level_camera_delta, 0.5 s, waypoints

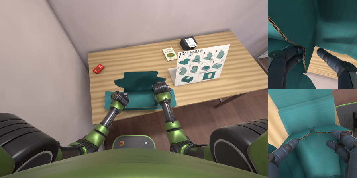R 176 876 372, 6 100 -6, -11 -5 -99, 62, tips 0 -37 144, 12 47 147, -12 37 146. L -88 920 400, 26 82 51, -97 22 14, 19, tips 0 18 145, 12 -18 147, -12 -18 146. Base. Head 0 64. Camera 1747, 0 90 44, 100 0 0

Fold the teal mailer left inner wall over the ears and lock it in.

R500512492496500500508t500494501i500498500m500506500 L500500499500500500501t500500500i500499500m500500500 B500500500
